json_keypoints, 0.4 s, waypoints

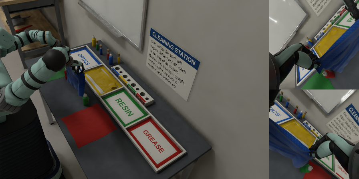R 495 -71 205, 1 6 -100, 100 -8 0, 1, tips 9 29 105, 18 38 104, 3 49 105. L 497 100 205, 0 0 -100, -100 4 0, 0, tips 13 -26 105, 18 -39 105, 3 -38 106. Base. Camera 106 -1087 1066, 47 56 -68, 80 -59 7
{"right": {"points": [494.1, -78.1, 325.1, 484.2, -70.2, 205.3, 505.5, -71.8, 205.3], "thumb": [8.9, 29.4, 104.7], "index": [17.9, 37.5, 103.8], "middle": [3.4, 49.2, 104.6]}, "left": {"points": [497.4, 99.4, 325.4, 487.0, 100.1, 205.4, 507.3, 99.2, 205.4], "thumb": [13.1, -26.0, 105.4], "index": [18.3, -39.3, 104.6], "middle": [3.2, -38.3, 105.8]}, "base": [0.0, 0.0, 0.000]}

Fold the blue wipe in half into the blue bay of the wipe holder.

{"right": {"points": [526.7, -82.3, 372.9, 517.8, -74.5, 253.1, 537.7, -76.0, 253.2], "thumb": [12.5, 32.5, 104.2], "index": [17.8, 36.4, 103.4], "middle": [3.4, 49.1, 104.5]}, "left": {"points": [530.0, 95.0, 373.2, 520.1, 95.5, 253.2, 540.4, 94.5, 253.3], "thumb": [12.4, -31.0, 104.4], "index": [17.9, -37.5, 104.2], "middle": [3.4, -37.0, 105.2]}, "base": [0.0, 0.2, 0.000]}
